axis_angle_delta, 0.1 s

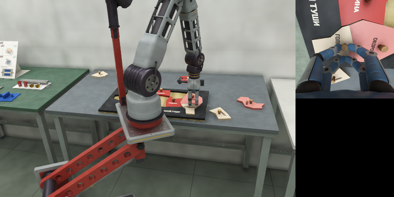R 581 169 47, -1 -1 -100, 44 90 -1, 11, tips 18 -13 146, 18 14 146, -18 5 146, -18 -4 146. Base. Camera 50 -1024 739, 20 87 -45, 97 -25 -6

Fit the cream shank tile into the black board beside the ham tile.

position: 0.0 0.0 -0.5; gripper: 0.0; thumb: 0.0 2.1 -1.0; index: 0.0 -3.0 -1.6; middle: 0.0 -2.9 -1.9; ring: 0.0 3.1 -2.0
base: 0.0 0.0 0.0
